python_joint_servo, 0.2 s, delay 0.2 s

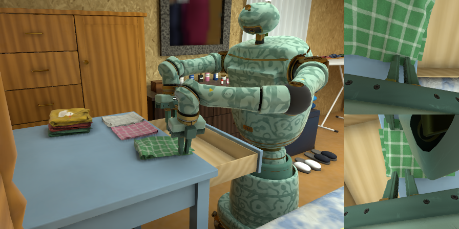R joints 101 3 -79 66 117 -109 7, 601 38 882, 7 13 -99, 100 -1 7, 15. L joints 97 29 -81 73 126 -102 -27, 618 143 836, -5 -24 -97, -98 21 0, 10. Torso joints 192. Base. Camera 1045 801 1204, -48 -82 -30, -86 51 -1
right.servo_j([1.766, 0.053, -1.375, 1.158, 2.038, -1.901, 0.130])
right.gripper.move(0.015)
left.servo_j([1.693, 0.513, -1.420, 1.283, 2.195, -1.783, -0.478])
left.gripper.move(0.010)
torso.move(0.192)
base.move(0.000, 0.000, 0.000)

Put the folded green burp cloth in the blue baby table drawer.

left.servo_j([1.686, 0.554, -1.427, 1.381, 2.178, -1.751, -0.406])
